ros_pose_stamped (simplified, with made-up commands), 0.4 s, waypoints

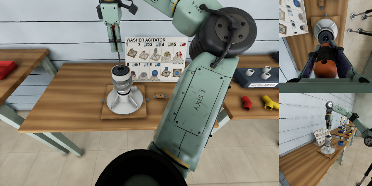R 700 109 372, 0 0 -100, -100 -2 0, 29. Base. Head 2 49. Camera 234 2 608, 66 2 -75, 3 -100 0
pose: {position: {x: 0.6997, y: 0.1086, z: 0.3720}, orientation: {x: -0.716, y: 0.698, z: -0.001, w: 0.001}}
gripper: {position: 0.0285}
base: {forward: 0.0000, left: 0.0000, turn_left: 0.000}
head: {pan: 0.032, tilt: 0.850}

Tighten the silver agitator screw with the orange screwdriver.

pose: {position: {x: 0.6993, y: 0.1085, z: 0.3690}, orientation: {x: -0.305, y: 0.952, z: -0.002, w: 0.000}}
gripper: {position: 0.0002}
base: {forward: 0.0001, left: 0.0002, turn_left: 0.000}
